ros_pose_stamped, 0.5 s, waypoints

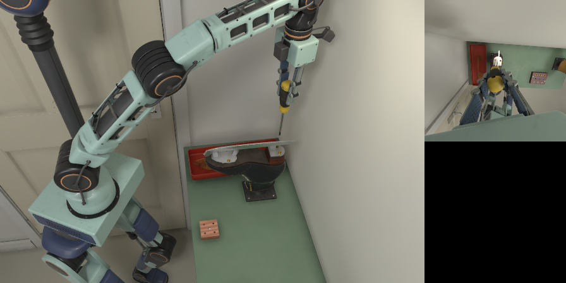R 477 367 1246, 3 0 -100, 73 -68 2, 32. Base. Camera 539 -384 1891, -23 61 -76, 94 35 0
pose: {position: {x: 0.4769, y: 0.3671, z: 1.2457}, orientation: {x: 0.917, y: 0.398, z: 0.012, w: 0.008}}
gripper: {position: 0.0316}
base: {forward: 0.0000, left: 0.0000, turn_left: 0.000}

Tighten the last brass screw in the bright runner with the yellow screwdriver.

pose: {position: {x: 0.4877, y: 0.3478, z: 1.2547}, orientation: {x: 0.659, y: 0.752, z: 0.009, w: 0.015}}
gripper: {position: 0.0002}
base: {forward: -0.0001, left: -0.0001, turn_left: 0.000}
